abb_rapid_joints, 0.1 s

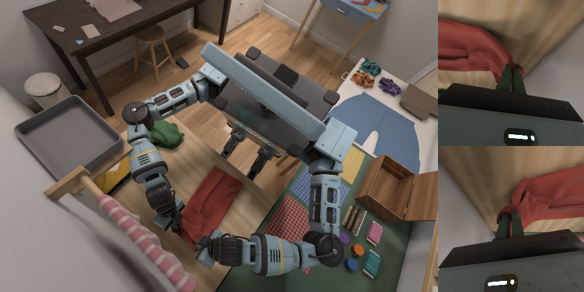R joints 111 29 -88 90 -93 65 -32, 574 -48 855, 12 39 -91, -99 -2 -14, 7. L joints 105 31 -78 91 -98 71 -32, 583 69 865, 15 -39 -91, 99 3 15, 4. Torso joints 373. Base. Camera 623 46 1709, -46 -17 -87, -56 82 14
T_ROB_R: MoveAbsJ [111.2,28.5,-87.8,90.4,-92.7,64.8,-32.1], vmax, fine, tool0;
T_ROB_R: g_MoveTo 6.7;
T_ROB_L: MoveAbsJ [105.3,30.8,-77.9,91.4,-97.8,70.6,-32.0], vmax, fine, tool0;
T_ROB_L: g_MoveTo 4.1;
Set_torso [372.7];
Set_base [0.0,0.0,0.0];

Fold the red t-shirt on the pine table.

T_ROB_R: MoveAbsJ [111.3,28.8,-87.9,91.1,-92.9,64.8,-31.7], vmax, fine, tool0;
T_ROB_R: g_MoveTo 7.3;
T_ROB_L: MoveAbsJ [105.4,31.0,-77.9,92.1,-98.1,70.7,-31.5], vmax, fine, tool0;
T_ROB_L: g_MoveTo 0.0;
Set_base [-28.3,0.0,0.0];
